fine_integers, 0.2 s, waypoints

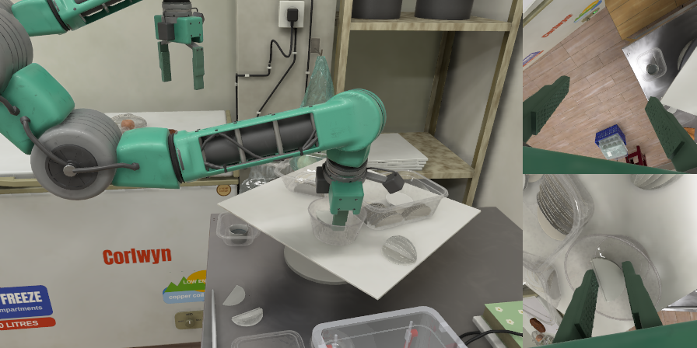R 448 -509 1014, 32 21 -92, -72 -58 -38, 32. L 473 -59 1198, 0 0 -100, 0 -100 0, 104. Base. Camera -156 -832 1424, 69 58 -43, 65 -76 1
44814,-50917,101351,-25113,12177,-2832,3184,47267,-5941,119798,31402,11,13,10400,0,0,0

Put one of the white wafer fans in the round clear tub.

44810,-51321,104454,-27595,8693,-1397,3042,47272,-5948,119804,31401,10,13,10400,17,3,1
